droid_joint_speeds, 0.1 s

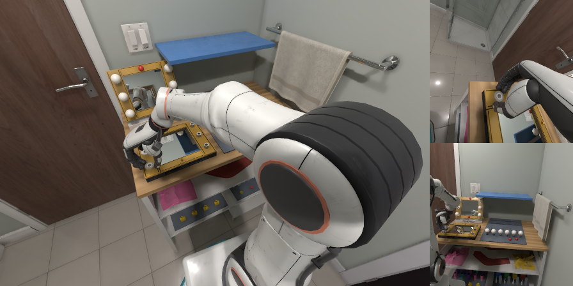R joints -14 -4 119 24 54 -85, 491 226 60, -1 -1 -100, 46 89 -1, 36, tips 21 37 177, 33 95 178, 10 95 178, -14 58 87, -31 57 78. Torso joints 335. Base. Head -20 45. Camera 17 130 584, 67 -24 -71, -34 -94 0

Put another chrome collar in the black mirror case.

[0.00, -0.06, -0.10, -0.13, 0.14, 0.08, 0.70, 0.000, 0.000, 0.000, 0.000, 0.000, 0.000, 0.000, 0.000, 0.000, 0.004, -0.005, 0.019, 0.004, 0.002, 0.015, 0.000, 0.000, 0.000, 0.00, 0.00, 0.00]
